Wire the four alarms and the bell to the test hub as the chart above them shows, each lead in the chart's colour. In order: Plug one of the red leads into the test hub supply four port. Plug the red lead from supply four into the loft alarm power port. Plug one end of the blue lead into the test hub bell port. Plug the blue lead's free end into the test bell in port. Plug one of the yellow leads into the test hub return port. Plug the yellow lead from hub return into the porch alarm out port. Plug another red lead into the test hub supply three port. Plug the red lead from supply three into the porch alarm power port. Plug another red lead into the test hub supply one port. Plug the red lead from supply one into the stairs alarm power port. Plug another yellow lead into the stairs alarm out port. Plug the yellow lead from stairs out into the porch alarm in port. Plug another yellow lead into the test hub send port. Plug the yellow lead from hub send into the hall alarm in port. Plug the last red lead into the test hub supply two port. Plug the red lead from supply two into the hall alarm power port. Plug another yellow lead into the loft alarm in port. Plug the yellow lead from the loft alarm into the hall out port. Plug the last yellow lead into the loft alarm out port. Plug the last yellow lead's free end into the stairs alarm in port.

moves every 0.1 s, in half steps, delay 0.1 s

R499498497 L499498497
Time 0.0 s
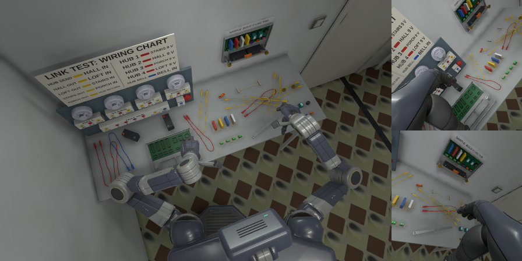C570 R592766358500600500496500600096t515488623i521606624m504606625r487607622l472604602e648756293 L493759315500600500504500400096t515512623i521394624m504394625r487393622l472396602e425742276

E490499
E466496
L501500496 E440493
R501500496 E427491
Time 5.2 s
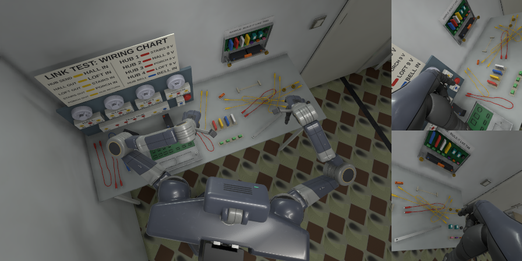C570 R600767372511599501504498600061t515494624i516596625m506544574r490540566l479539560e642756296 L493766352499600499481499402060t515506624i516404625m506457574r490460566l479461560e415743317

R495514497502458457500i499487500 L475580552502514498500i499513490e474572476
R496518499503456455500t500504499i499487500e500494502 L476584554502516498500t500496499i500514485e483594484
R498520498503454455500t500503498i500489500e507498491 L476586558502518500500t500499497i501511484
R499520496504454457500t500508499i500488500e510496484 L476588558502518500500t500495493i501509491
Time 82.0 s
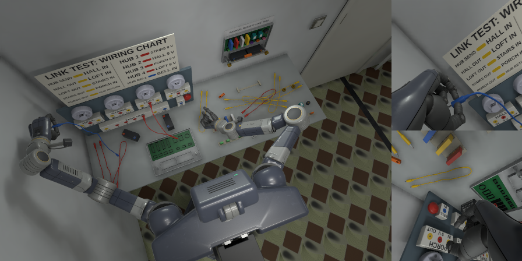C570 R504810391442500581480597485017t515525624i515568625m507544574r490540566l478539560e602743350 L353727336485591540533542416001t519465606i519445608m507455563r490457555l478458551e398760275

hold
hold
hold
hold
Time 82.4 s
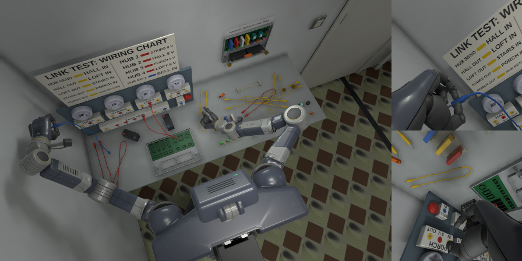C570 R504810391442500581480597485017t515525624i515568625m507544574r490540566l478539560e602743350 L353727336485591540533542416001t519465606i519445608m507455563r490457555l478458551e398760275

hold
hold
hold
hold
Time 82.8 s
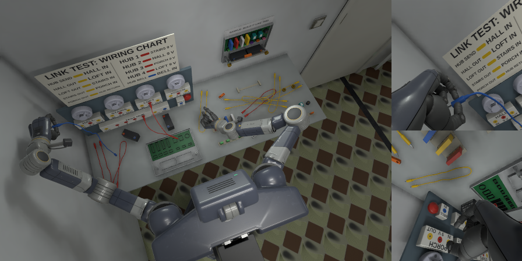C570 R504810391442500581480597485017t515525624i515568625m507544574r490540566l478539560e602743350 L353727336485591540533542416001t519465606i519445608m507455563r490457555l478458551e398760275

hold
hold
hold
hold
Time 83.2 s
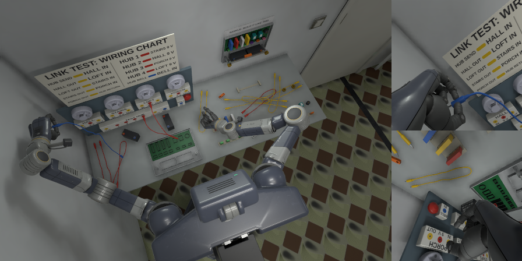C570 R504810391442500581480597485017t515525624i515568625m507544574r490540566l478539560e602743350 L353727336485591540533542416001t519465606i519445608m507455563r490457555l478458551e398760275

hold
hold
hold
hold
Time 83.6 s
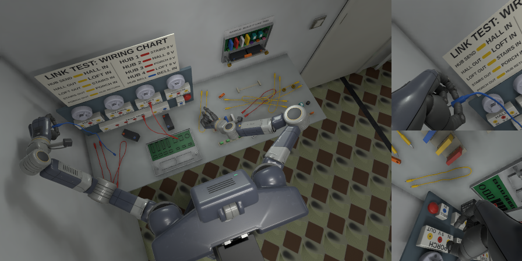C570 R504810391442500581480597485017t515525624i515568625m507544574r490540566l478539560e602743350 L353727336485591540533542416001t519465606i519445608m507455563r490457555l478458551e398760275

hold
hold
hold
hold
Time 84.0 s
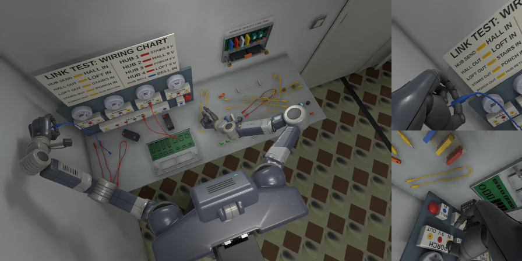C570 R504810391442500581480597485017t515525624i515568625m507544574r490540566l478539560e602743350 L353727336485591540533542416001t519465606i519445608m507455563r490457555l478458551e398760275

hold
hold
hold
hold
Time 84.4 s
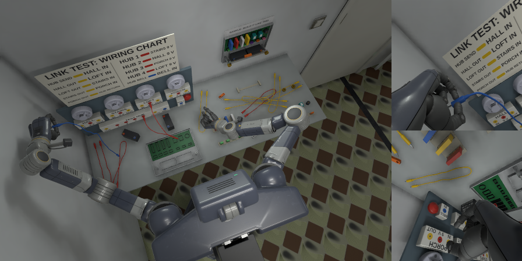C570 R504810391442500581480597485017t515525624i515568625m507544574r490540566l478539560e602743350 L353727336485591540533542416001t519465606i519445608m507455563r490457555l478458551e398760275

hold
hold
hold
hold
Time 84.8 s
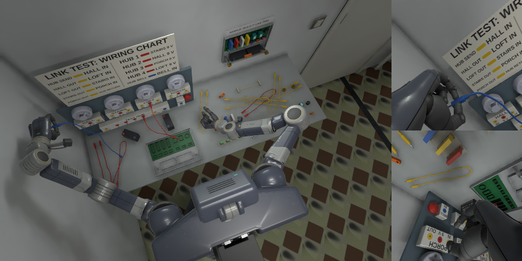C570 R504810391442500581480597485017t515525624i515568625m507544574r490540566l478539560e602743350 L353727336485591540533542416001t519465606i519445608m507455563r490457555l478458551e398760275

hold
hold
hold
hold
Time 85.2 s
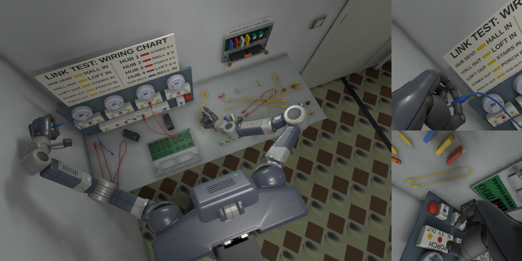C570 R504810391442500581480597485017t515525624i515568625m507544574r490540566l478539560e602743350 L353727336485591540533542416001t519465606i519445608m507455563r490457555l478458551e398760275

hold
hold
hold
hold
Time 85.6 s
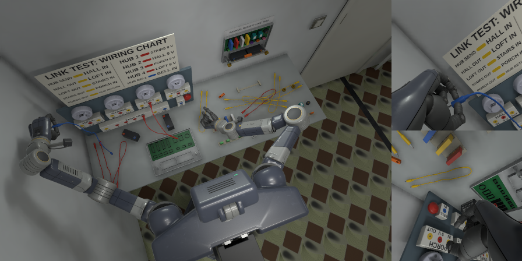C570 R504810391442500581480597485017t515525624i515568625m507544574r490540566l478539560e602743350 L353727336485591540533542416001t519465606i519445608m507455563r490457555l478458551e398760275

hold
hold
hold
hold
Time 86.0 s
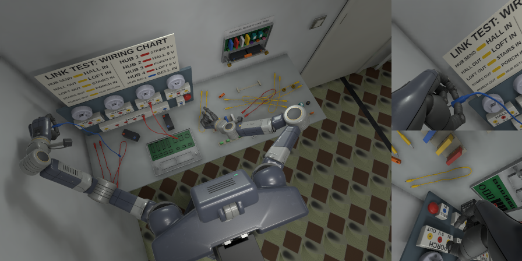C570 R504810391442500581480597485017t515525624i515568625m507544574r490540566l478539560e602743350 L353727336485591540533542416001t519465606i519445608m507455563r490457555l478458551e398760275

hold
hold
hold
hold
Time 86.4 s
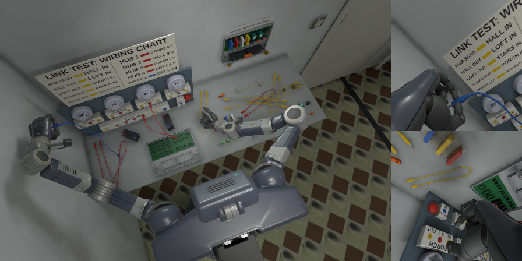C570 R504810391442500581480597485017t515525624i515568625m507544574r490540566l478539560e602743350 L353727336485591540533542416001t519465606i519445608m507455563r490457555l478458551e398760275

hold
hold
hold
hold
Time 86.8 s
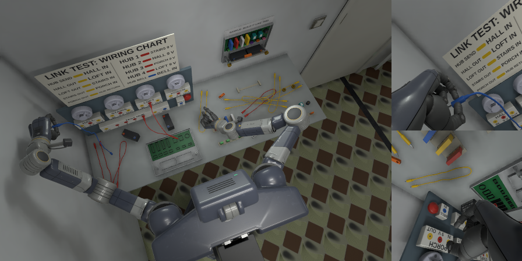C570 R504810391442500581480597485017t515525624i515568625m507544574r490540566l478539560e602743350 L353727336485591540533542416001t519465606i519445608m507455563r490457555l478458551e398760275

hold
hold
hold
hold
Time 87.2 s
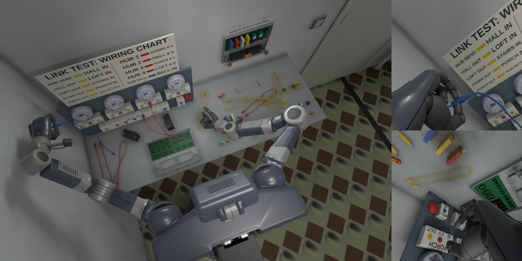C570 R504810391442500581480597485017t515525624i515568625m507544574r490540566l478539560e602743350 L353727336485591540533542416001t519465606i519445608m507455563r490457555l478458551e398760275

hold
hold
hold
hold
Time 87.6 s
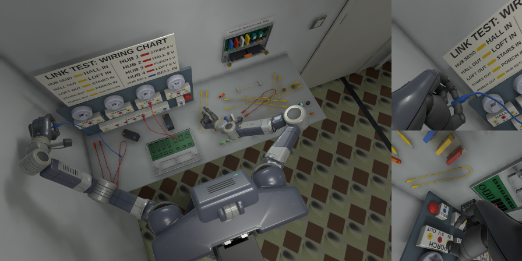C570 R504810391442500581480597485017t515525624i515568625m507544574r490540566l478539560e602743350 L353727336485591540533542416001t519465606i519445608m507455563r490457555l478458551e398760275

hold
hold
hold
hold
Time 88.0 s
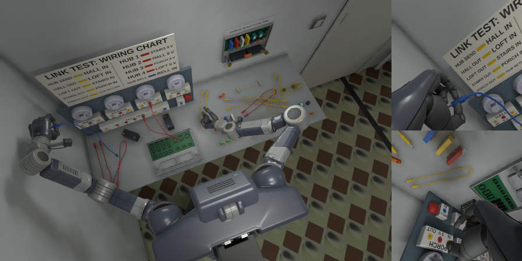C570 R504810391442500581480597485017t515525624i515568625m507544574r490540566l478539560e602743350 L353727336485591540533542416001t519465606i519445608m507455563r490457555l478458551e398760275

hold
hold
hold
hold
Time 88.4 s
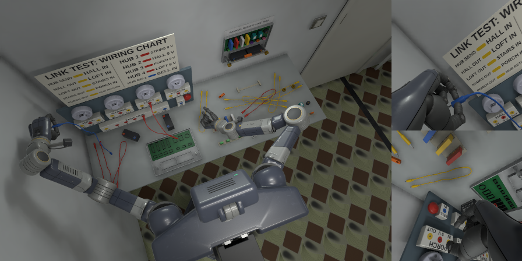C570 R504810391442500581480597485017t515525624i515568625m507544574r490540566l478539560e602743350 L353727336485591540533542416001t519465606i519445608m507455563r490457555l478458551e398760275

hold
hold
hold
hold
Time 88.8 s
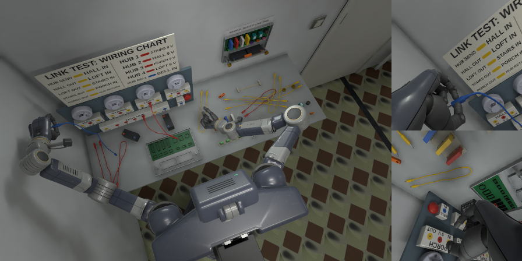C570 R504810391442500581480597485017t515525624i515568625m507544574r490540566l478539560e602743350 L353727336485591540533542416001t519465606i519445608m507455563r490457555l478458551e398760275

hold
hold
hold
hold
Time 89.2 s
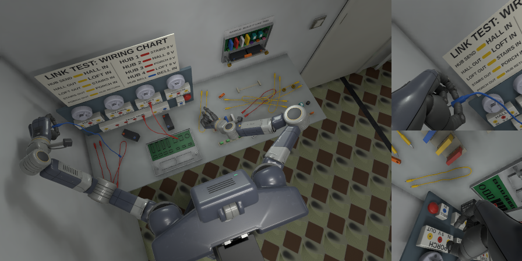C570 R504810391442500581480597485017t515525624i515568625m507544574r490540566l478539560e602743350 L353727336485591540533542416001t519465606i519445608m507455563r490457555l478458551e398760275

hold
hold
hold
Lt500487493
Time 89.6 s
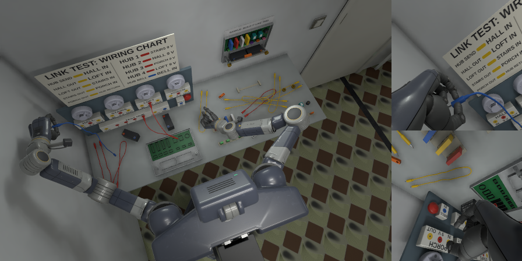C570 R504810391442500581480597485017t515525624i515568625m507544574r490540566l478539560e602743350 L353727336485591540533542416001t519465606i519445608m507455563r490457555l478458551e398760275

hold
hold
hold
hold
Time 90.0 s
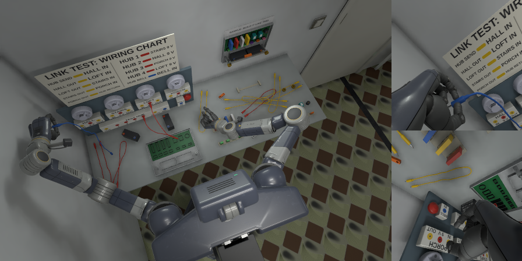C570 R504810391442500581480597485017t515525624i515568625m507544574r490540566l478539560e602743350 L353727336485591540533542416000t518465606i519445608m507455563r490457555l478458551e398760275

hold
hold
hold
hold
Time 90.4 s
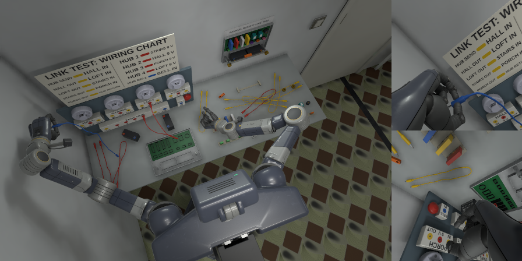C570 R504810391442500581480597485017t515525624i515568625m507544574r490540566l478539560e602743350 L353727336485591540533542416000t518465606i519445608m507455563r490457555l478458551e398760275

hold
hold
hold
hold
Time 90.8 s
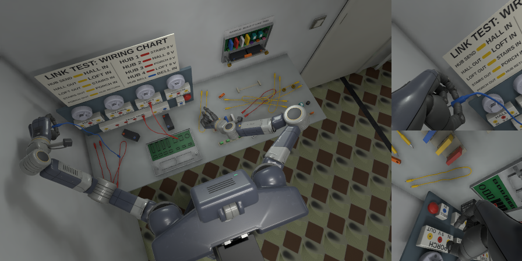C570 R504810391442500581480597485017t515525624i515568625m507544574r490540566l478539560e602743350 L353727336485591540533542416000t518465606i519445608m507455563r490457555l478458551e398760275

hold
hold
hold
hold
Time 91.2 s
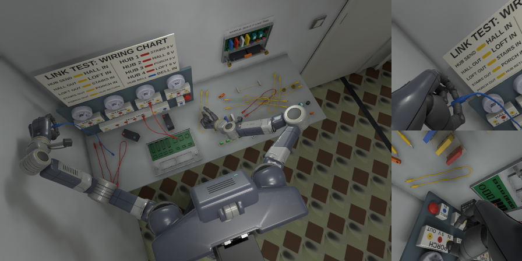C570 R504810391442500581480597485017t515525624i515568625m507544574r490540566l478539560e602743350 L353727336485591540533542416000t518465606i519445608m507455563r490457555l478458551e398760275

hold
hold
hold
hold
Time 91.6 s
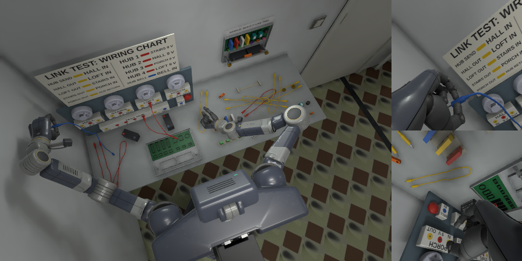C570 R504810391442500581480597485017t515525624i515568625m507544574r490540566l478539560e602743350 L353727336485591540533542416000t518465606i519445608m507455563r490457555l478458551e398760275

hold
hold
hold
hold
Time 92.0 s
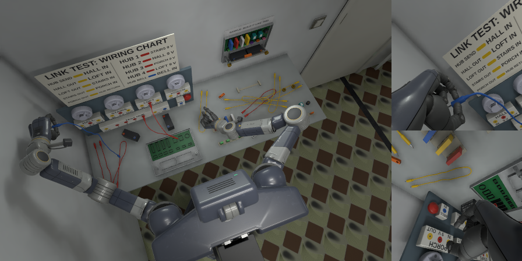C570 R504810391442500581480597485017t515525624i515568625m507544574r490540566l478539560e602743350 L353727336485591540533542416000t518465606i519445608m507455563r490457555l478458551e398760275

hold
L509498493
L517498489
L526498482
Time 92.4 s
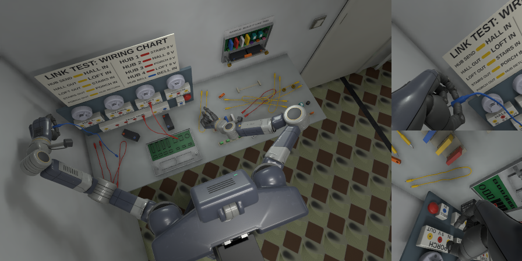C570 R504810391442500581480597485017t515525624i515568625m507544574r490540566l478539560e602743350 L354727335485591540533542416000t518465606i519445608m507455563r490457555l478458551e398760275

L535498475
L541498471
L544498470
L544498470e497510490
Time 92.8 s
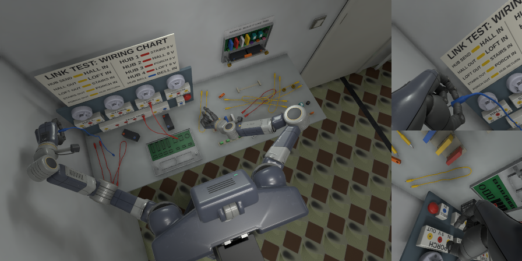C570 R504810391442500581480597485017t515525624i515568625m507544574r490540566l478539560e602743350 L361728330484590540533543416000t518465606i519445608m507455563r490457555l478458551e398763274

L542498469e497512486
L541500471e496510483
L543498472e493508474
L540500473e491510467
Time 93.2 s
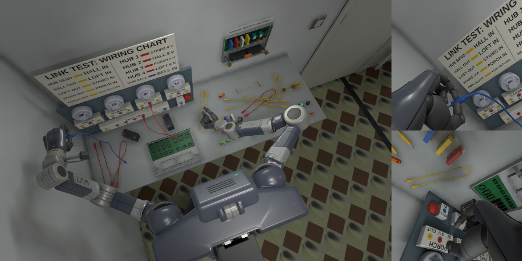C570 R504810391442500581480597485017t515525624i515568625m507544574r490540566l478539560e602743350 L371728323484590540533543416000t518465606i519445608m507455563r490457555l478458551e397767270

L536508478e492510465
L530520490e496520471
L522530500e500528477
L514538508e502534473
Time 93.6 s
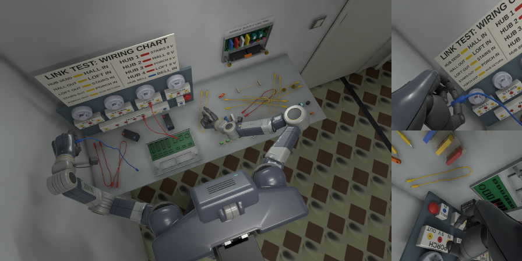C570 R504810391442500581479597485017t515525624i515568625m507544574r490540566l478539560e601743350 L378732321484591539533542416000t518465606i519445608m507455563r490457555l478458551e396771263

L513542511e504536472
L512544513e508538484
R501500498 L514546514
R491500495500498500500 L522550528497502497500
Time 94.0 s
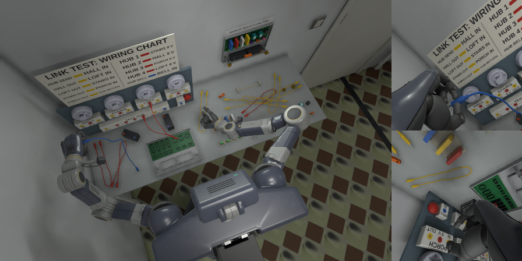C570 R504811391442500581480597485017t515525624i515568625m507544574r490540566l478539560e601743351 L380742324485591540533542416000t518465606i519445608m507455563r490457555l478458551e398780259

R474498490500494500500 L531552542495502496500
R448500484500488500500 L541556556493500497500
R427500478500484500500 L547560567491500496500
R415500471500482500500 L549560572491500496500
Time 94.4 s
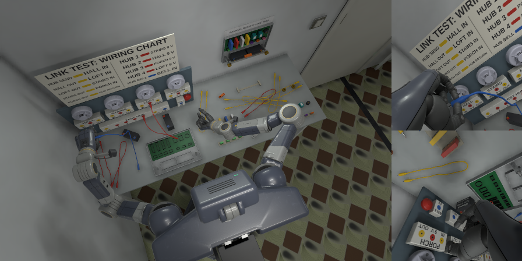C570 R492811388435500576481597483017t515525624i515568625m507544574r490540566l478539560e593743354 L388755336488593534533537413000t518465606i519445608m507455563r490457555l478458551e402787264

R411500470500480500500 L550560571491500496500
R409498469499480502500 L551560569491500496500
R408498471499480502500 L547560567490502498500e521516529
R406500470500480500500 L533564560488506498500e516516519
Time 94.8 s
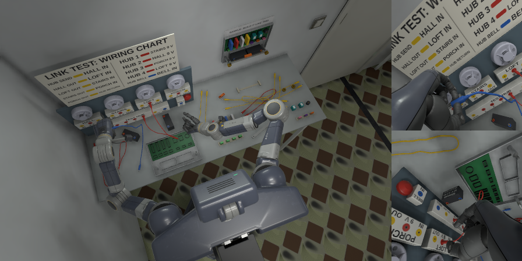C570 R471811382424500566483597480017t515525624i515568625m507544574r490540566l478539560e577743359 L399769352490596527534529410000t518465606i519445608m507455563r490457555l478458551e407792272

R409500469500480500500 L514570548488514498500
R409500469500480500500 L485578528484528498500
R410500467500480500500 L463582514479538498500e509514499
R416500457500484500500 L453586505479542498500e504504501
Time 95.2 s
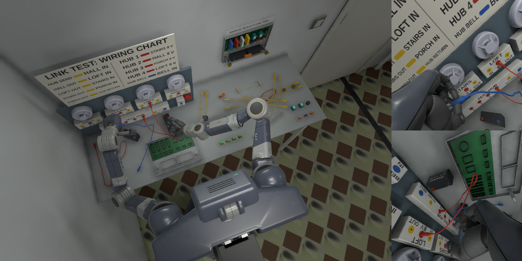C570 R453811376417500555486597478017t515525624i515568625m507544574r490540566l478539560e563742359 L398784359495598517520518404000t518465606i519445608m507455563r490457555l478458551e409795273

R427502444500488500500 L463586507478544500500
R443506431 L490582515480542501500
R455508423 L522576528481540499500
R462506421 L546572537481538499500
